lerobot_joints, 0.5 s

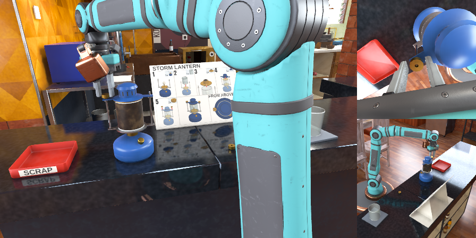R joints -9 3 89 0 88 -130, 678 101 1035, 0 0 -100, -65 -76 1, 34. Camera -83 282 1224, 80 -48 -36, -53 -85 -3
{"j1.pos": -9.4, "j2.pos": 2.8, "j3.pos": 88.8, "j4.pos": -0.3, "j5.pos": 88.4, "j6.pos": -130.2, "grip.pos": 31}

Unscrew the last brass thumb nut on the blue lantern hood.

{"j1.pos": -9.3, "j2.pos": 2.8, "j3.pos": 88.9, "j4.pos": -0.1, "j5.pos": 88.3, "j6.pos": -63.0, "grip.pos": 31}
